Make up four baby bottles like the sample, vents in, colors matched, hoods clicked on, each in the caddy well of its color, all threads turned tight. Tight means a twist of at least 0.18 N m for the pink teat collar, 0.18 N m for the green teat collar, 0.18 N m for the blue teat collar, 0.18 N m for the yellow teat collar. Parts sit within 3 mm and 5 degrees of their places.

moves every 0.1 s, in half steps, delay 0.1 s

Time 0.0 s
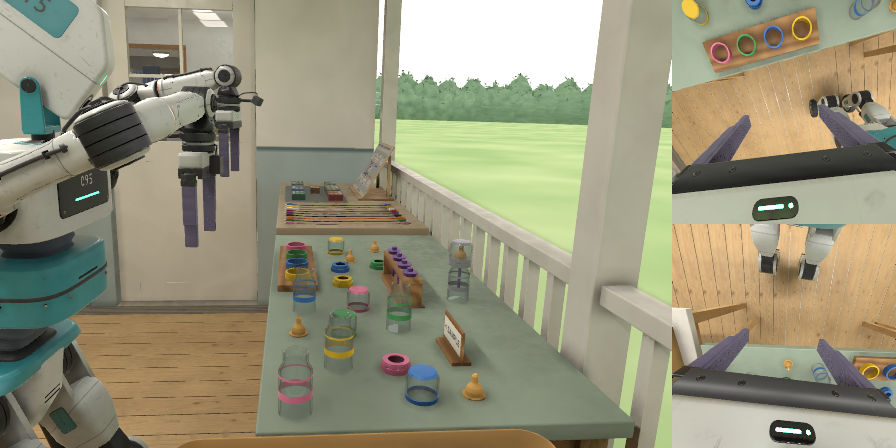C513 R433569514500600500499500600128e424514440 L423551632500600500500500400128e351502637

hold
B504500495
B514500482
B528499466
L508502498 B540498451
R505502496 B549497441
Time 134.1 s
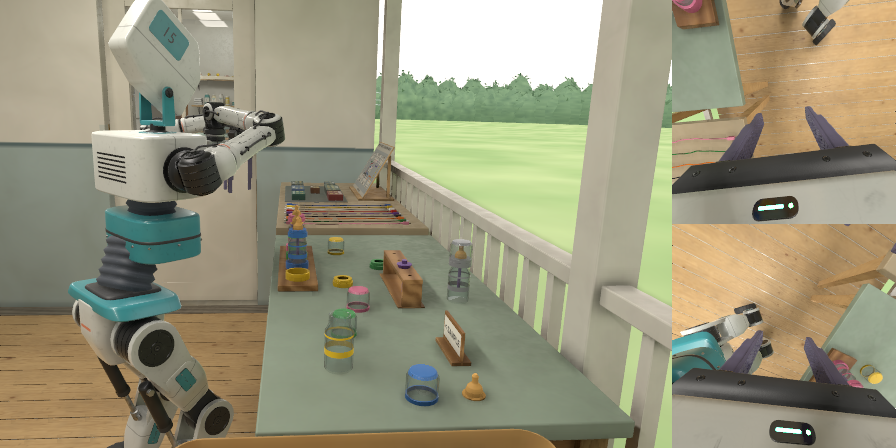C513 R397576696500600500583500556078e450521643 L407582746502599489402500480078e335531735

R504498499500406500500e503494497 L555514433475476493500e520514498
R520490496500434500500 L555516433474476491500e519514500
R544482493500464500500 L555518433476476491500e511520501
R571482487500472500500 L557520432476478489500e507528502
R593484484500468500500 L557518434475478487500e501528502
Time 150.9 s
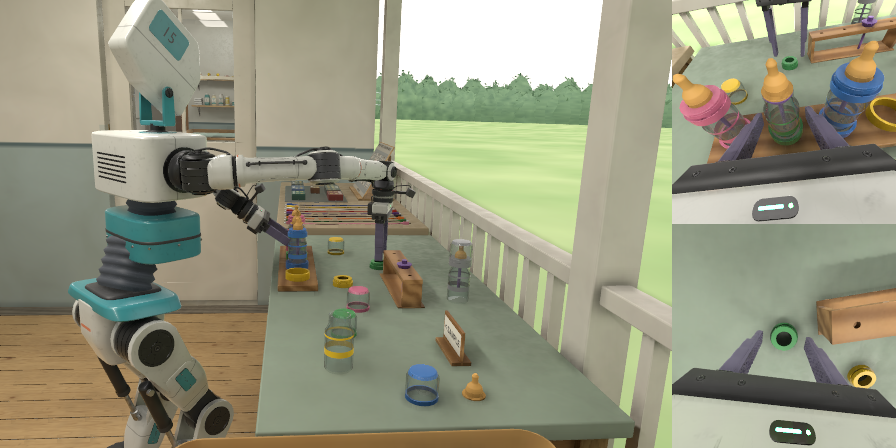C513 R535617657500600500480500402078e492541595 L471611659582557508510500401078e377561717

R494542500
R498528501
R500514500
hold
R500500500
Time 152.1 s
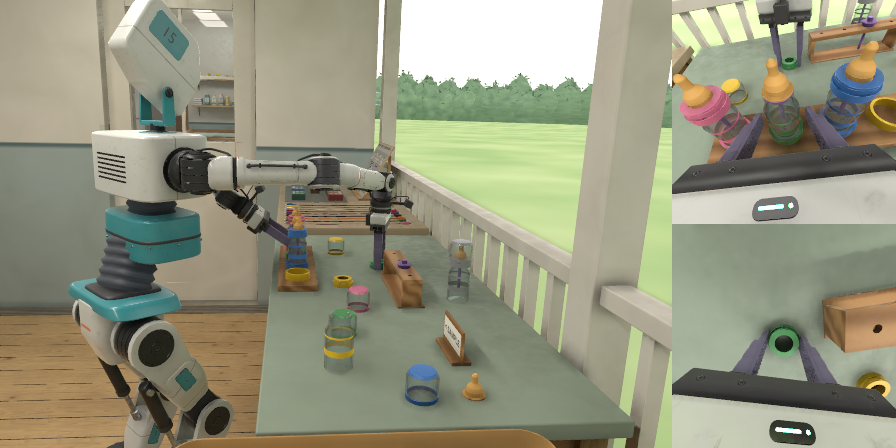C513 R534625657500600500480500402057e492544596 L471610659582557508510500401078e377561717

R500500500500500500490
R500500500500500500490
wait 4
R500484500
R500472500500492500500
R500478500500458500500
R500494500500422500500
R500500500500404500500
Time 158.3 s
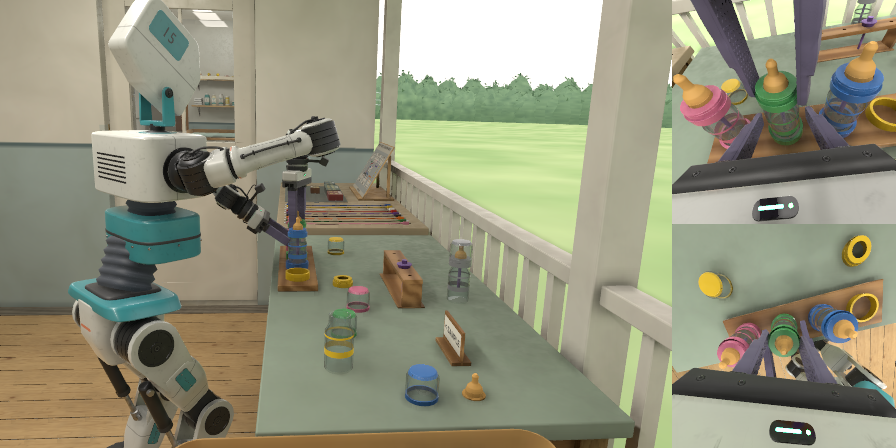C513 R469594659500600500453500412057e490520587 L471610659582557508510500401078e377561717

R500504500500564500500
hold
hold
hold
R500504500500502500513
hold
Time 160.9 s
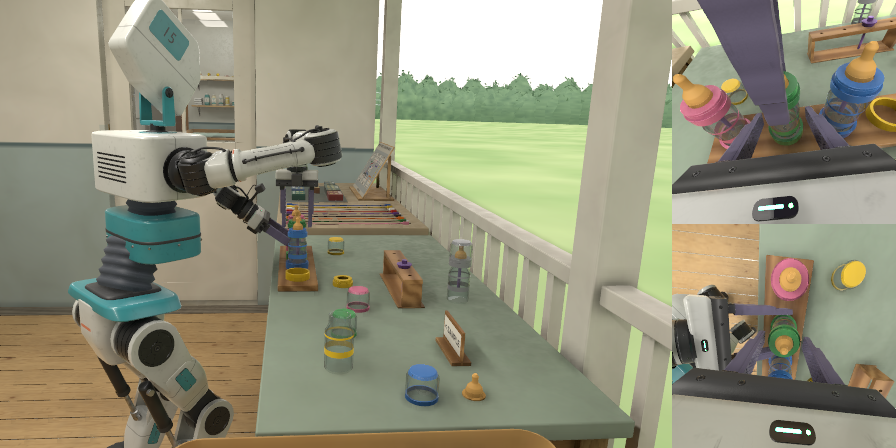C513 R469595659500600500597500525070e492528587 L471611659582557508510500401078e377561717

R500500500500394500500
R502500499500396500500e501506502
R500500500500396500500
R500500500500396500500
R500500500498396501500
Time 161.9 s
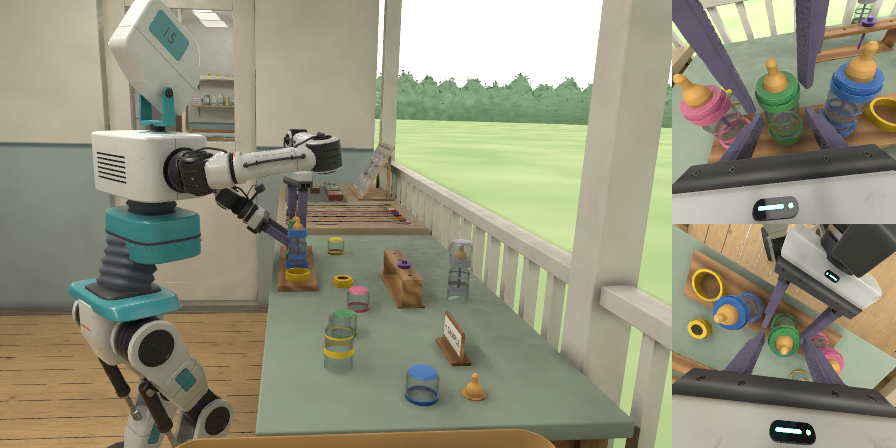C513 R469594659500600500438500578070e493533587 L471610659582557508510500401078e377561717

R500500500500396500500
R500500500500396500500
R500500500500418500500
R500500500500460500500
hold
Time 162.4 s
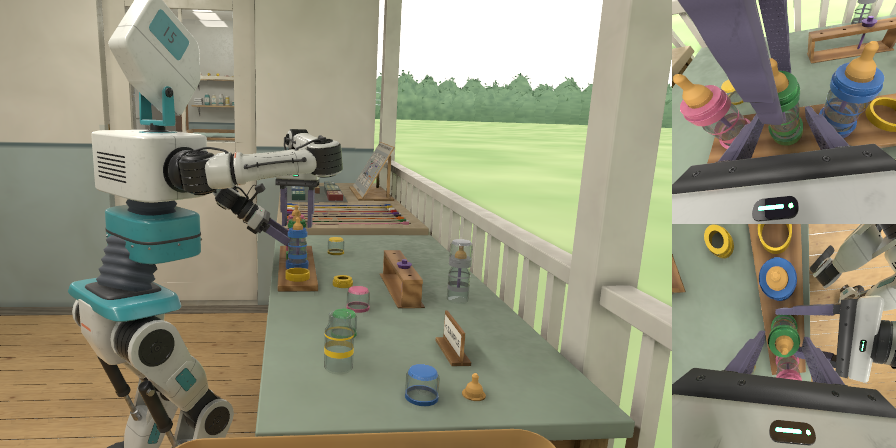C513 R469594659500600500400500504070e493534588 L471611659582557508510500401078e377561717

hold
R500500500500502500460 L500500500500500500460
R500500500500500500460 L500500500500500500460
R500500500500500500460 L500500500500500500460
hold
R500500500500500500490 L500500500500500500460
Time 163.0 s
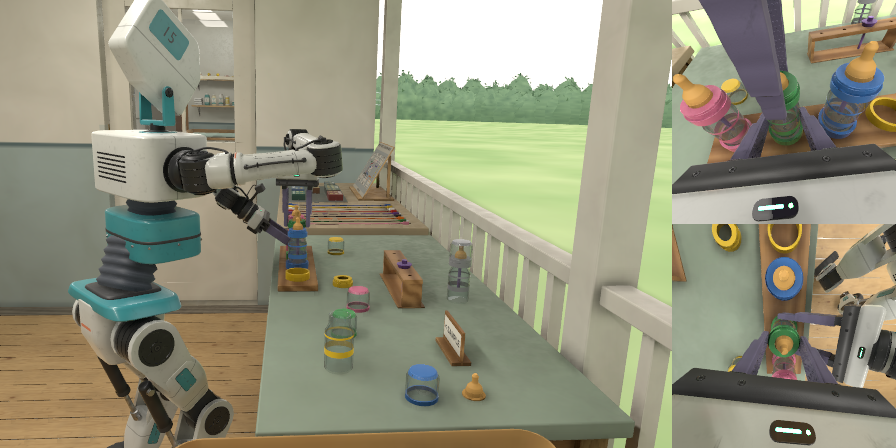C513 R469594659500600500400500503057e493534588 L471611659582557508510500401055e377561717

R500500500500500500490 L502500499500500500490
R500500500500524500490 L502500499500500500490
R500500500500566500500e498490501 L500500500500500500490
R498500501500596500500
R500500500500604500500
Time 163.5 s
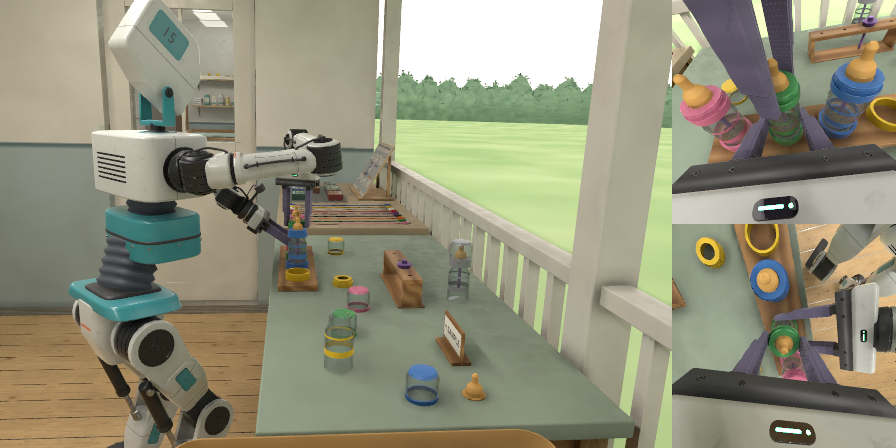C513 R469594659500600500411500545057e493533588 L471611659582557508510500401055e377561717

R500500500500604500500
R501500502500606500500e498490501
R500500500500606500500
R500500500500606500500
R500500500500606500500
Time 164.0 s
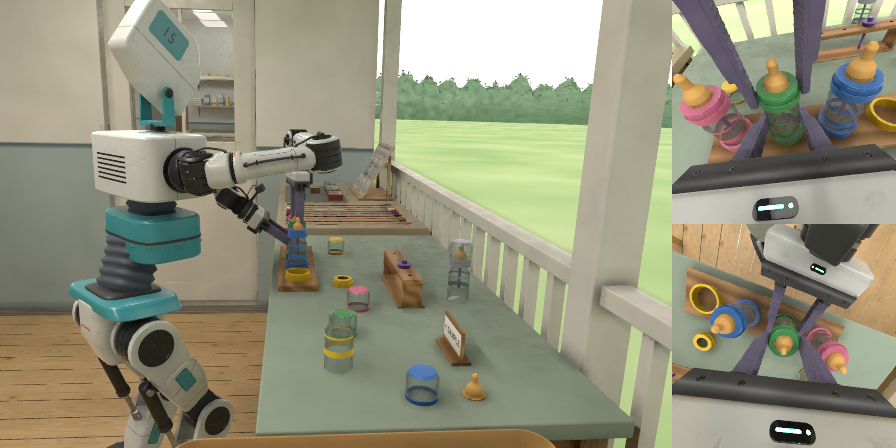C513 R469595659500600500489500599057e492531587 L471611659582557508510500401055e377561717

R500500500500606500500e498486499
R500500500500604500500
R500500500500604500500
R500500500500606500500
R500500500500606500500
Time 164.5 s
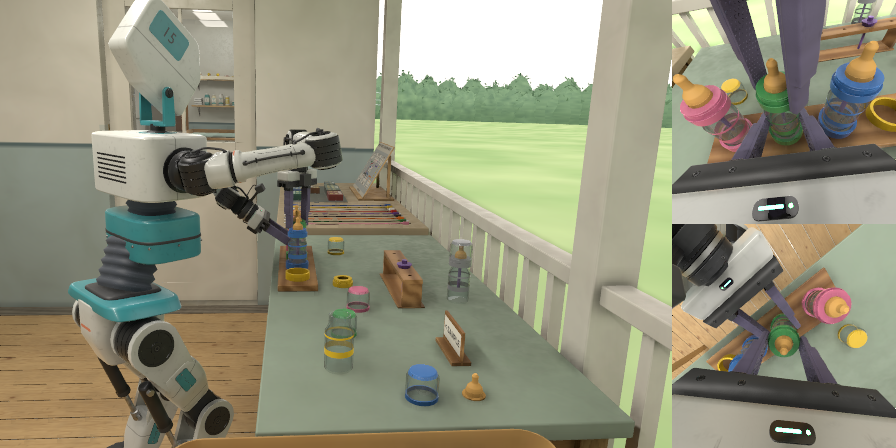C513 R469595659500600500578500563057e492529587 L471611659582557508510500401055e377561717

R500500500500606500500e498486499
R500500500500606500500
R500500500500604500500
R500500500500604500500
R500500500500606500500e496486501
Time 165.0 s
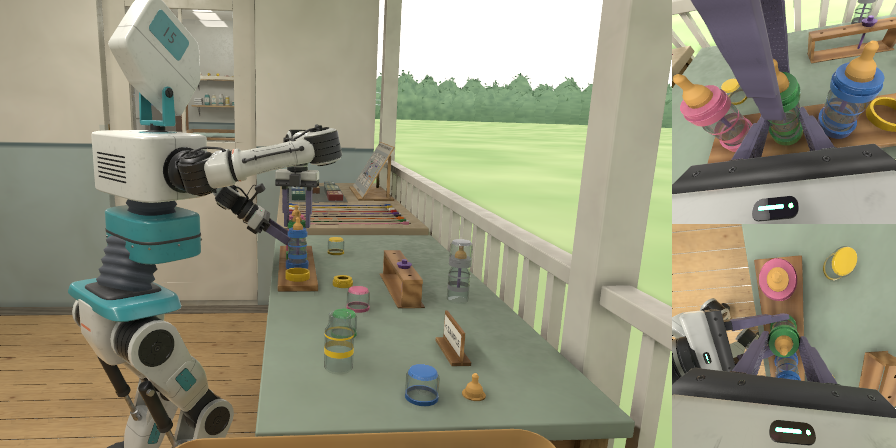C513 R469595659500600500595500469057e492526587 L471611659582557508510500401055e377561717

R500500500500606500500
R500500500500606500500
R500500500500606500500
R500500500500604500500e496484499
R498500501500604500500
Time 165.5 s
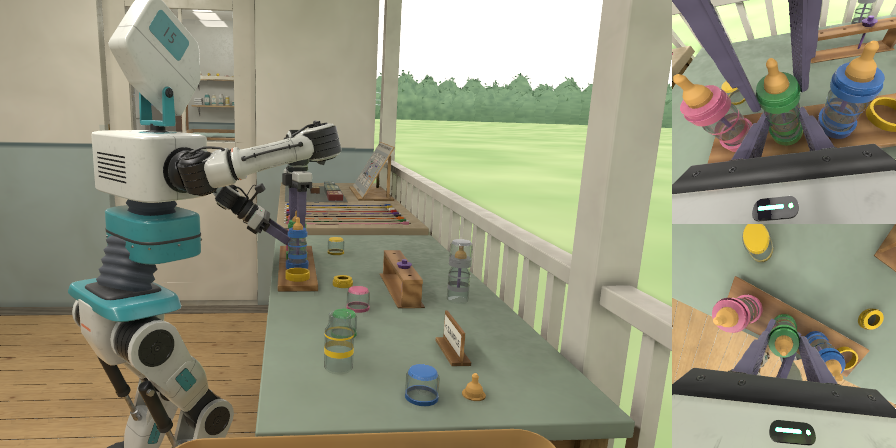C513 R469595659500600500525500403057e491523587 L471611659582557509510500401055e377561717

R498500501500606500500
R500500500500606500500
R500500500500606500500
R500500500500606500500e496484499
R500500500500580500513
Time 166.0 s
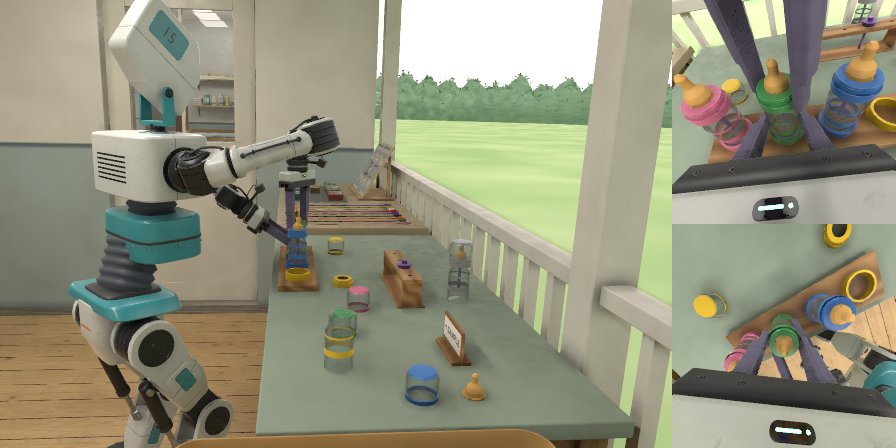C513 R469595659500600500432500427057e490520587 L471611659582557509510500401055e377561717

R498500501500538500500
hold
hold
R500500500
hold
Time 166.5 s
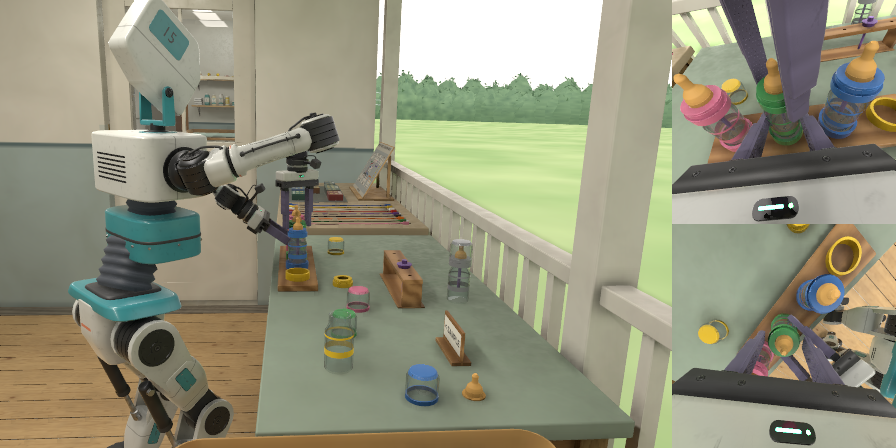C513 R469595659500600500421500439070e489519587 L471611659582557509510500401055e377561717

hold
hold
R500500500500456500500
R500500500500412500500
R500500500500396500500
R500500500500396500500e503510497
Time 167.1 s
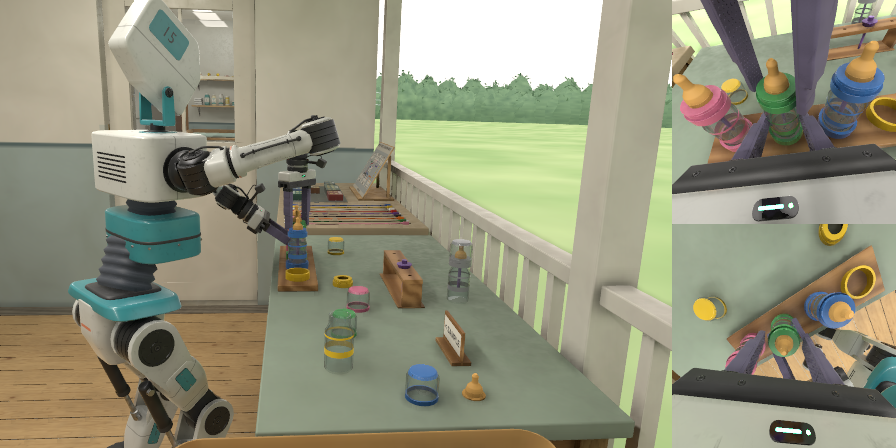C513 R469595659500600500462500408070e490521587 L471611659582557509510500401055e377561716

R500500500500394500500
R500500500500394500500
R500500500500394500500
R500500500500394500500e502506499
R500500500500396500500
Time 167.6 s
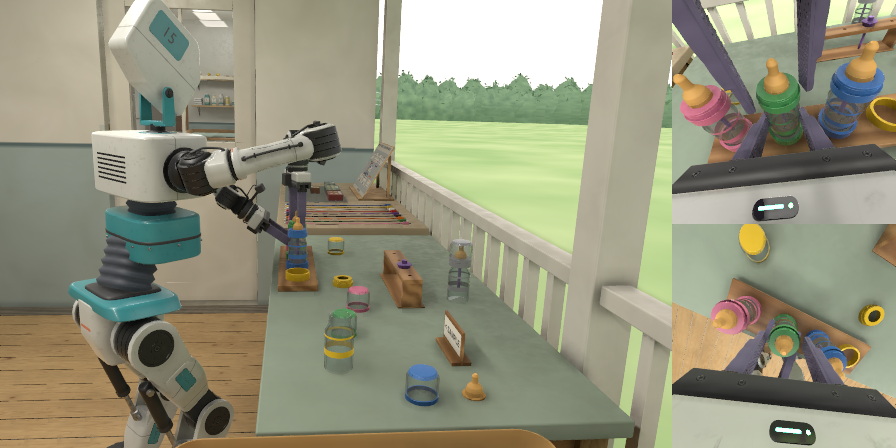C513 R469595659500600500557500418070e491524587 L471611659582557509510500401055e377561717

R500500500500396500500
R500502500501394502500
R500500500501394502500
R500500500500396500500e502506499
R500500500500396500500
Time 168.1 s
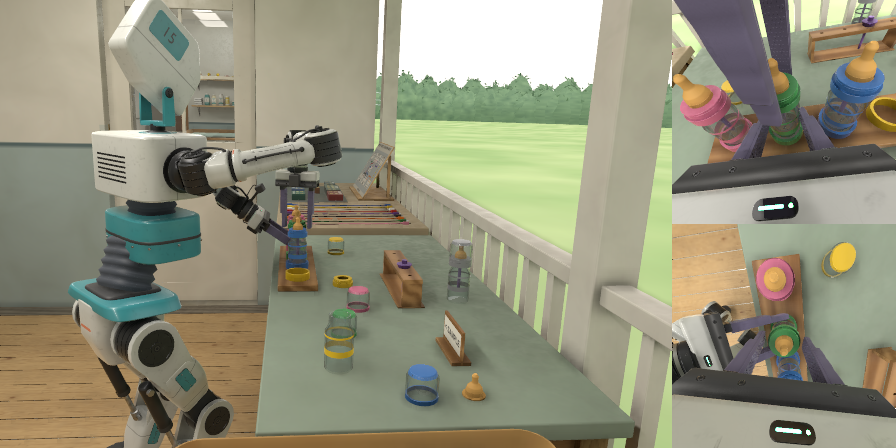C513 R469595659500600500600500504070e492527587 L471611659582557508510500401055e377561717

R500500500500394500500
R500500500500394500500
R500500500500396500500e501506502
R500500500500396500500
R500500500500394500500
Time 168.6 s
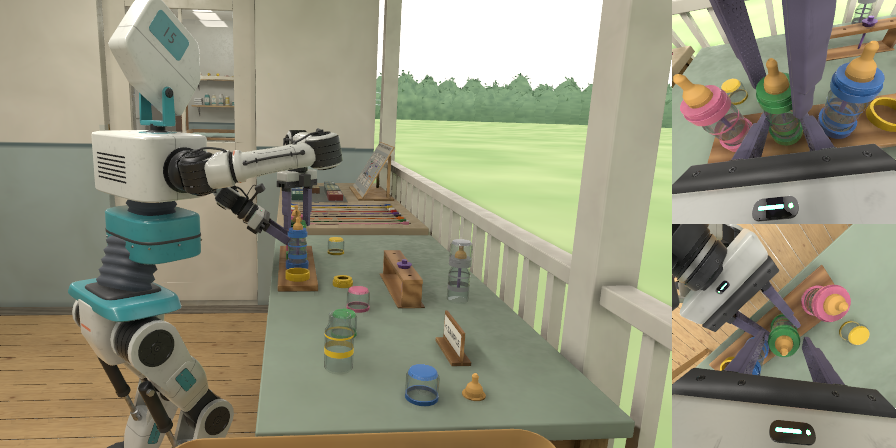C513 R469595659500600500551500586070e492530587 L471611659582557509510500401055e377561717

R500500500500394500500
R500500500500396500500e501504502
R500502500500396500500
R500500500500394500500
R500500500500394500500
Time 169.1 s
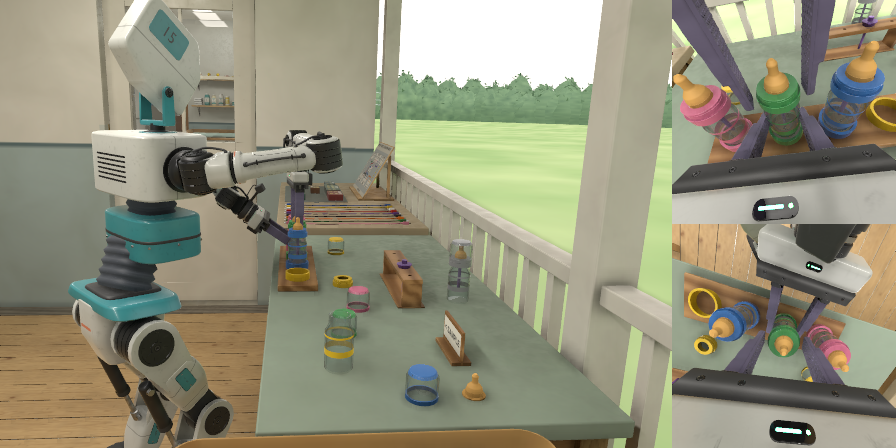C513 R469595659500600500455500589070e493532587 L471611659582557509510500401055e377561717

R500500500500394500500e500502500
R500500500500396500500
R500498500500396500500
R500500500499402498500
R500500500499438498500
